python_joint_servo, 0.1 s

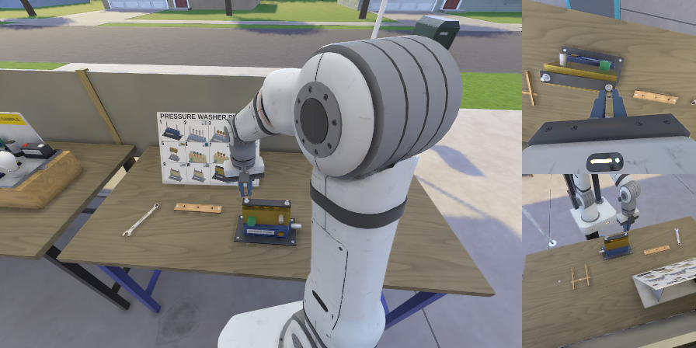R joints -14 8 119 0 53 -166, 460 100 212, 0 0 -100, 0 100 0, 12. Torso joints 465. Base. Camera 6 135 703, 73 -13 -67, -18 -98 0
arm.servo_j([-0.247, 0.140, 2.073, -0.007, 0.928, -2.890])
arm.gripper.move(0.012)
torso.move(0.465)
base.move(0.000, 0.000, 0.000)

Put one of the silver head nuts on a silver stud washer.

arm.servo_j([-0.247, 0.153, 2.082, -0.007, 0.906, -2.889])
arm.gripper.move(0.000)
